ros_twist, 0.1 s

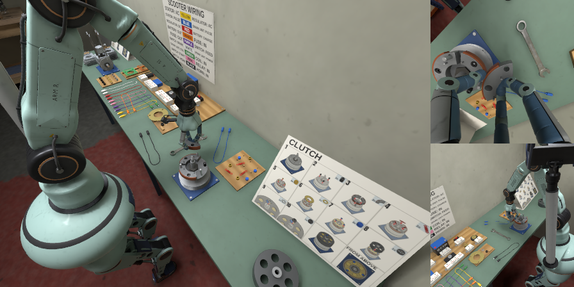R 376 -15 143, 0 1 -100, 91 42 0, 18, tips 0 -40 146, 5 0 148, -5 0 148. Base. Camera 109 -535 736, 41 55 -73, 79 -61 -2

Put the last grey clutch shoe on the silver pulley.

twist: {linear: {x: -0.020, y: -0.053, z: 0.045}, angular: {x: 0.02, y: -0.01, z: 0.61}}
gripper: {position: 0.022}
thumb: {thumb_x: 0.000, thumb_y: 0.000, thumb_z: 0.000}
index: {index_x: 0.000, index_y: 0.000, index_z: 0.000}
middle: {middle_x: 0.000, middle_y: 0.000, middle_z: 0.000}
cmd_vel: {linear: {x: 0.000, y: 0.000}, angular: {z: 0.00}}
